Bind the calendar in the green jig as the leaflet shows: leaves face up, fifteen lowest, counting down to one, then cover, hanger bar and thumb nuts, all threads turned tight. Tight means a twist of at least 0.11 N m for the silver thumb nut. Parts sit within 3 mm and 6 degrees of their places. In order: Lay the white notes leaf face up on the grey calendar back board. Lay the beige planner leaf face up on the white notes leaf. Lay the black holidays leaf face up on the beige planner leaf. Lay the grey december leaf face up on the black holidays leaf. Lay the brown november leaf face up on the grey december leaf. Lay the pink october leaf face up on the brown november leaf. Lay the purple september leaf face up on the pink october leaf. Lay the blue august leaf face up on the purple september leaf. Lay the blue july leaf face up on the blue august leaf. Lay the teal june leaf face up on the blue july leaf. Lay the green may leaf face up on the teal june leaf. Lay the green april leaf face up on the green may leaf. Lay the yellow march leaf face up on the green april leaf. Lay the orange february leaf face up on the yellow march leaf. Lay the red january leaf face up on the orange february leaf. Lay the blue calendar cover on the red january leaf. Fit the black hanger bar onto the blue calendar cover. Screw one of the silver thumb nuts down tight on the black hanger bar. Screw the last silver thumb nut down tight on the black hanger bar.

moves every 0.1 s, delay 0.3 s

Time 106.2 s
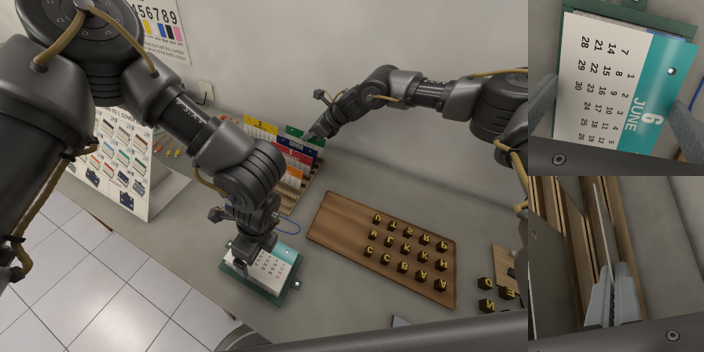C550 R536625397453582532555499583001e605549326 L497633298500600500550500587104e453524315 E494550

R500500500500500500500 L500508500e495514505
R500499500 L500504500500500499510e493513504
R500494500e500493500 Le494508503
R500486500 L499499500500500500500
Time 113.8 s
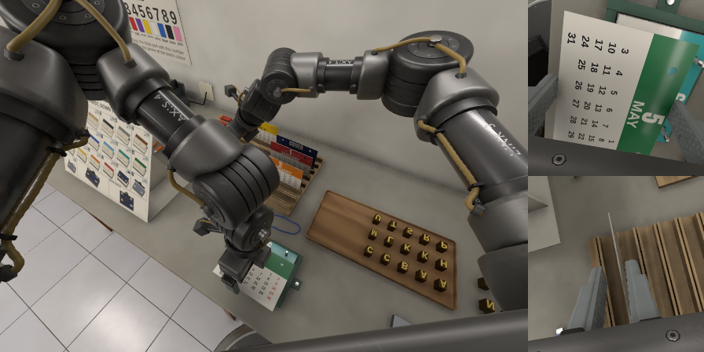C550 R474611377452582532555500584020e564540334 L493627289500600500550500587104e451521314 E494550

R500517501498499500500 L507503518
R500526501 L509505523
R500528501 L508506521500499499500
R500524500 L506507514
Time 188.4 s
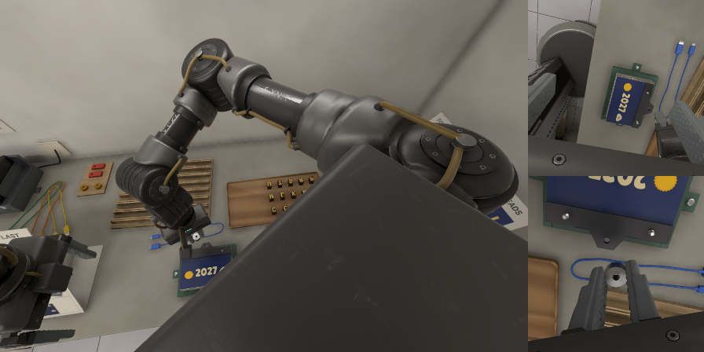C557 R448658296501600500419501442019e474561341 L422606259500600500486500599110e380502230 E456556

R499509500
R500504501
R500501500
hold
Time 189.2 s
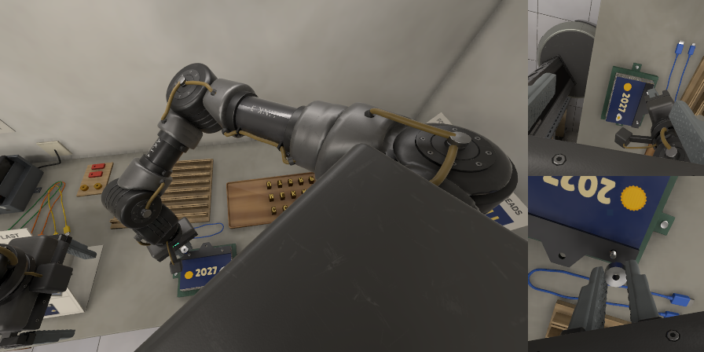C557 R443665292500600500424500436019e472566337 L422606259500600500486500599110e380502230 E456556

R505504495
R503504497
R502504499
R500504500
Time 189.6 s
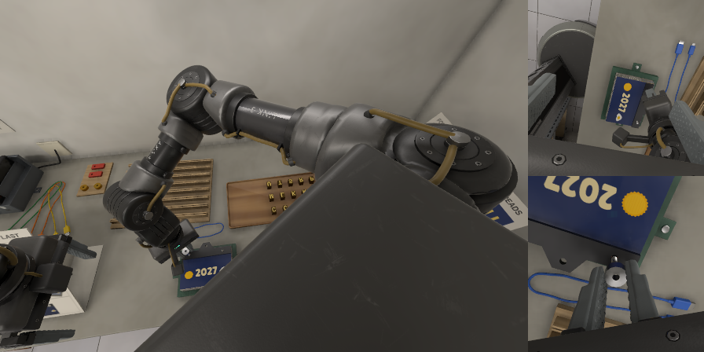C557 R444667291500600500424500436019e472568336 L422606259500600500486500599110e380502229 E456556

R500503500
R500503500
R500503500
R500503500
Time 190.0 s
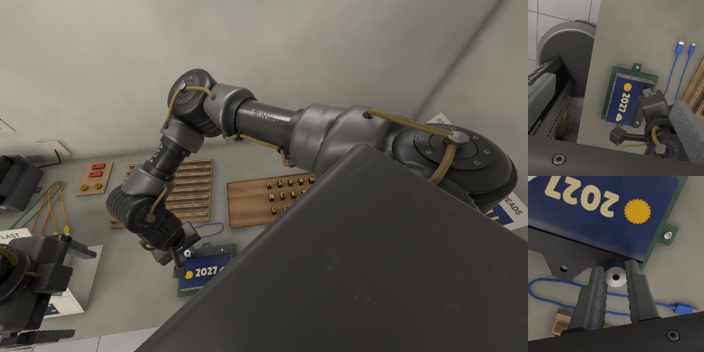C557 R445668290500600500424500436019e472569336 L422606259500600500486500599110e380502229 E456556

R500503500
hold
R500501500500503501500
R500501499500521501500
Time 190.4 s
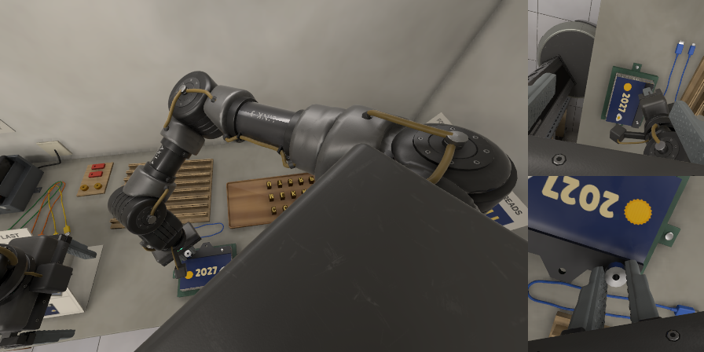C557 R445669291500600500423500436019e472570335 L422606259500600500486500599110e380502230 E456556

R500501499500542500500
R500501499500555500500
R500501500500558500500
R500501500500557500500e503506501
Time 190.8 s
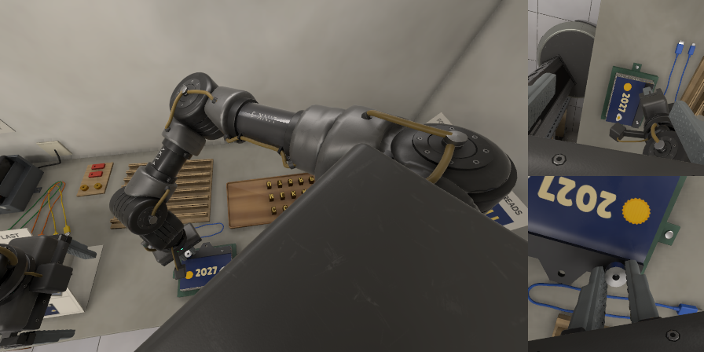C557 R445670291500600500414500449019e473572336 L421606259500600500486500599110e380502230 E456556

R500501500500558500500e500500500
R500501500500558500500
R501501500500557500500e500500500
R501501500500558500500
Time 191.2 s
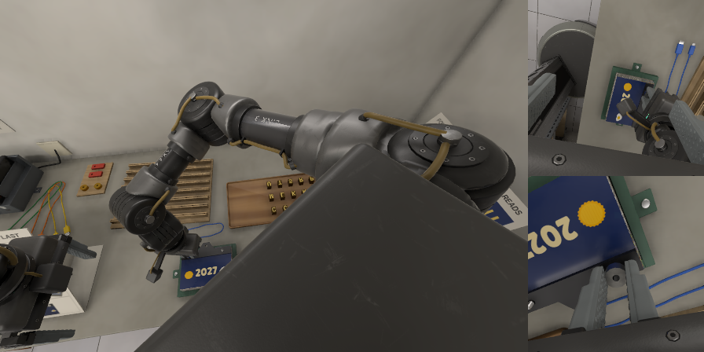C557 R445670290500600500403500524019e474575336 L422606259500600500486500599110e380502230 E456556

R501501500500557500500e498497499
R501501500500558500500
R501501499500557500500e498497499
R501501499500557500500
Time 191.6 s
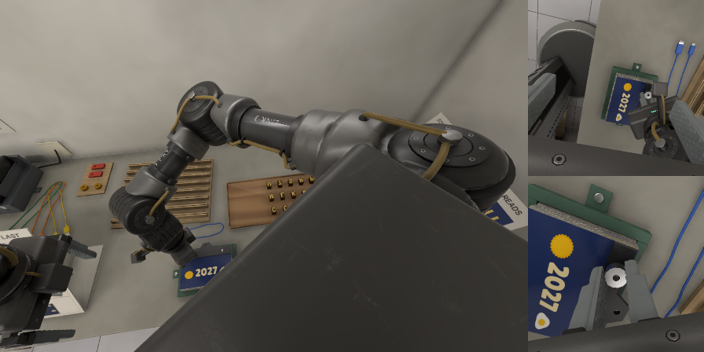C557 R445670290500600500448500585019e474575336 L422607259500600500486500599110e380502230 E456556

R500501499500557500500e500502499
R500501500500558500500e500500500
R500501500500558500500
R500501499500558500500e499499499
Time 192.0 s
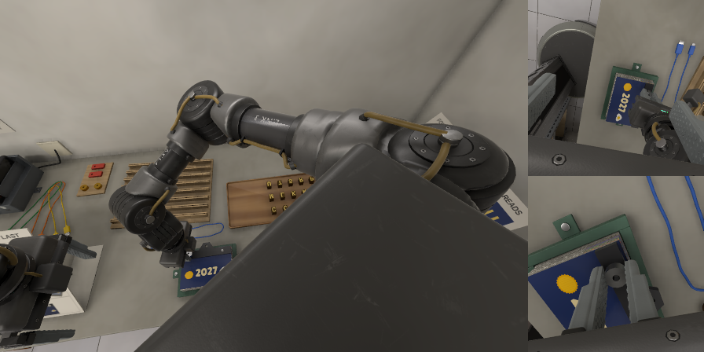C557 R445670290500600500522500598019e474575336 L422606259500600500486500599110e380502229 E456556

R500501499500558500500e500501500
R500501499500558500500e498497499
R500501499500558500500e500501500
R500501499500557500500e501502500
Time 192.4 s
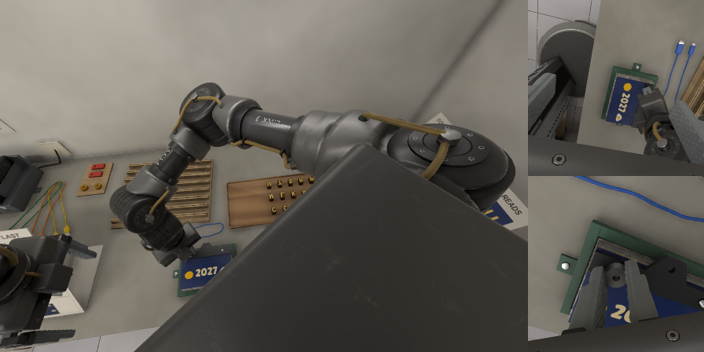C557 R445670291500600500584500554019e474575336 L421607259500600500486500599110e380502230 E456556

R500501499500558500500e500501500
R500501499500557500500
R499501500500557500500e499499499
R499501500500557500500e500501499
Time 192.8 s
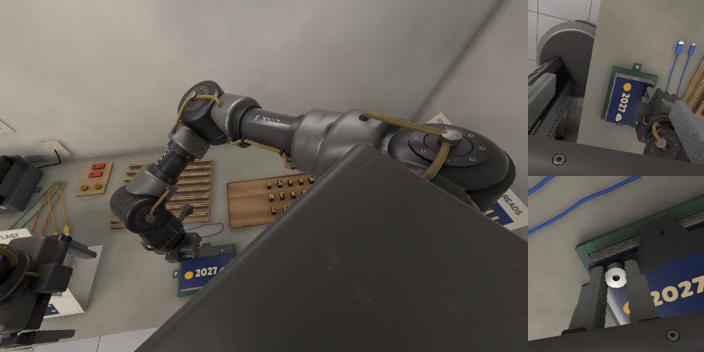C557 R445670291500600500598500479019e474575336 L421606259500600500486500599110e380502230 E456556

R499501500500558500500e501502500
R500501500500558500500e501503500
R500501500500558501500e501503500
R500501500500558501500
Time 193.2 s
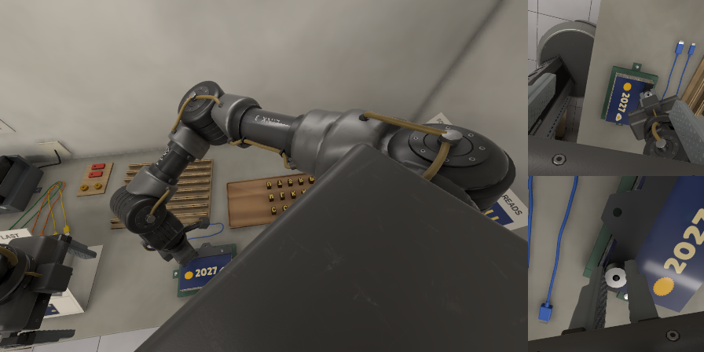C557 R445670291500600500556500417019e474576336 L421607259500600500486500599110e380502230 E456556

R500500500500555500511
R500500500500536500500
R500499500500512500500
R500499500500480500500
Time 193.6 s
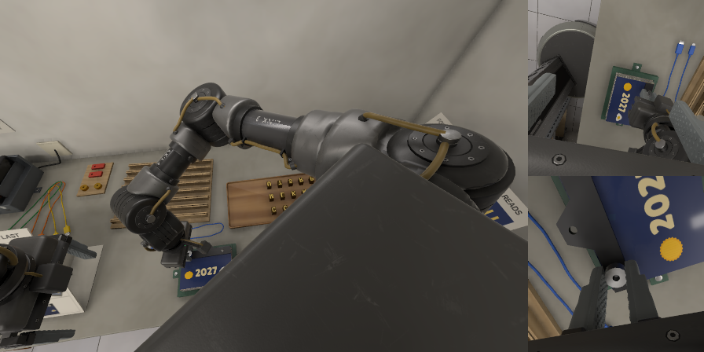C557 R445670291500600500481500402019e476578337 L422606259500600500486500599110e380502230 E456556

R500499500500455500500e495487500
R500500500500442500500
R500500501500439500500
R500500500500439500500e493485498
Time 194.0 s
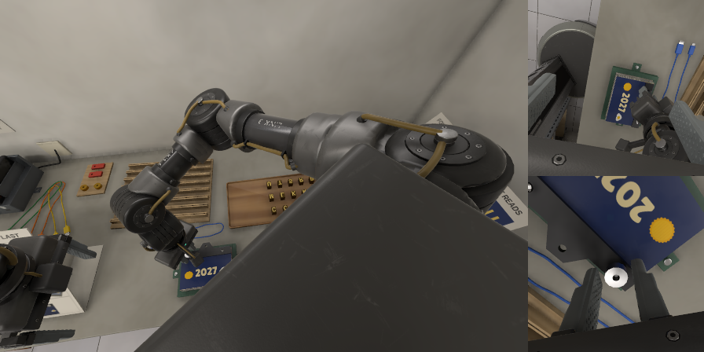C557 R445670290500600500477500403030e475577336 L422606259500600500486500599110e380502229 E456556

R500499500500439500500
R500499500500438500500
R500500500500439500500e492483496
R500500500500439500500
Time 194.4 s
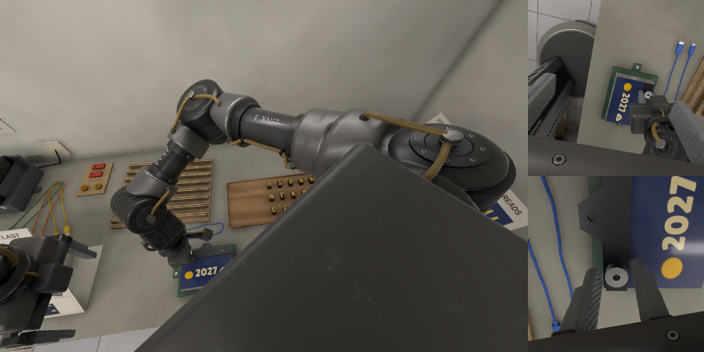C557 R445670290500600500555500417030e473571336 L422607259500600500486500599110e380502230 E456556

R500500500500439500500
R500500500500439499500
R500499500500439500500e495493495
R500499499500439500500e500500500
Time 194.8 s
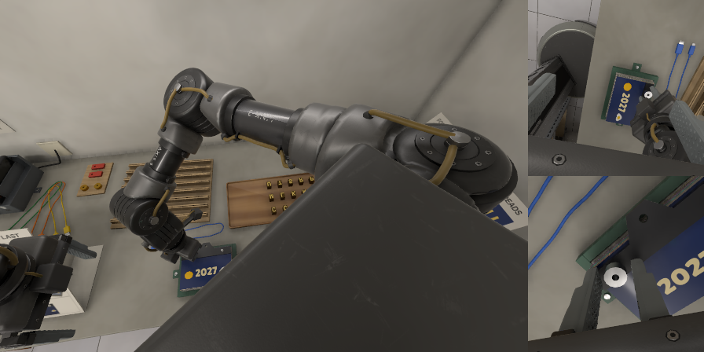C557 R445670291500600500599500485030e470565334 L422606259500600500486500599110e380502230 E456556

R500500500500439500500e501502501
R500500500500439500500e500503499
R500500500500438500500e499499499
R500500500500439500500e500500500
